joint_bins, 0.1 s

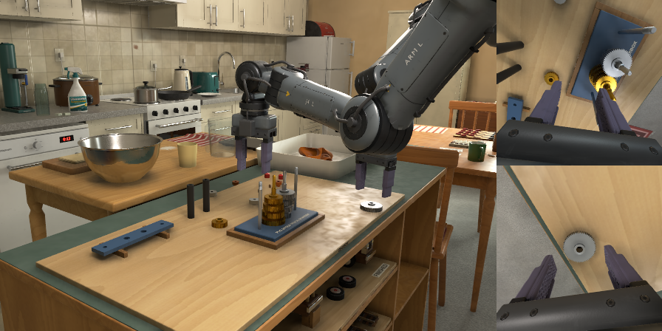R joints 76 39 -120 109 -56 -22 -98, 352 -201 70, 1 0 -100, 96 -27 1, 73. L joints 28 -5 -26 78 30 -107 94, 548 84 160, 0 0 -100, -99 -13 0, 53. Torso joints 769. Base. Camera -30 945 425, 55 -80 -25, -82 -57 1

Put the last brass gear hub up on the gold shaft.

128 128 128 128 128 128 128 199 131 125 139 113 123 141 119 144 128 128 128 128
